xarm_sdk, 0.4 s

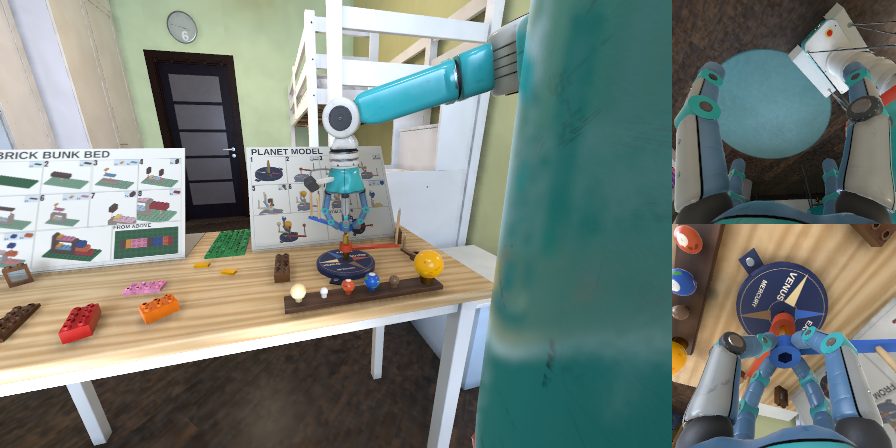R 410 -523 102, 2 -9 -100, 55 -83 9, 23, tips 0 -18 123, 19 0 123, 0 19 123, -18 0 123. L 306 201 321, -1 1 -100, 0 -100 -1, 126, tips 0 73 123, 73 0 123, 0 -73 123, -73 0 123. Base. Head -55 17. Camera 132 -94 265, 55 -78 -30, -82 -58 -1
right.set_servo_cartesian([410.5, -522.6, 102.3, 174.9, 1.9, 33.6])
right.set_gripper_position(157)
right.move_thumb(0.0, -17.6, 122.7)
right.move_index(18.7, 0.0, 122.7)
right.move_middle(0.0, 19.1, 122.9)
right.move_ring(-17.9, 0.0, 122.8)
left.set_servo_cartesian([306.0, 201.2, 321.0, -179.7, 0.4, 0.0])
left.set_gripper_position(850)
left.move_thumb(0.0, 72.7, 123.1)
left.move_index(72.8, 0.0, 123.1)
left.move_middle(0.0, -72.8, 123.1)
left.move_ring(-72.8, 0.0, 123.1)
base.move(0.0, 0.0, 0.0)
head.move(-54.6, 16.8)

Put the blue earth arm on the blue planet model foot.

right.set_servo_cartesian([410.1, -522.3, 74.9, 174.9, 1.9, 33.7])
right.set_gripper_position(56)
right.move_thumb(0.0, -3.6, 115.4)
right.move_index(-0.5, 0.0, 112.4)
right.move_middle(0.0, -1.0, 112.6)
right.move_ring(1.2, 0.0, 112.6)
left.set_servo_cartesian([306.0, 201.2, 321.0, -179.5, 0.4, 0.1])
base.move(-0.2, 0.0, 0.0)
head.move(-54.5, 16.9)
